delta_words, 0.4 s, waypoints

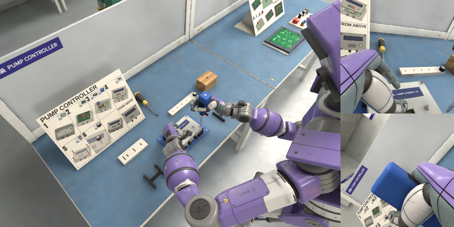R 88 770 609, -92 0 -38, -38 -2 92, 6, tips 15 31 122, 20 57 123, 4 47 122, -12 52 120. L 35 898 577, 50 70 51, 71 0 -71, 13, tips 15 -27 124, 15 -67 125, 6 -43 75, -10 -40 66. Base. Camera 1006, -1 80 60, 100 2 0

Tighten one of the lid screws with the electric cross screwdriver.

R down 3 near 1 tipaway 0 close 6t501514497i501495499m500500500r500498500 L right 0 open 1t500501501i500500500m500500500r500500500 B500500500
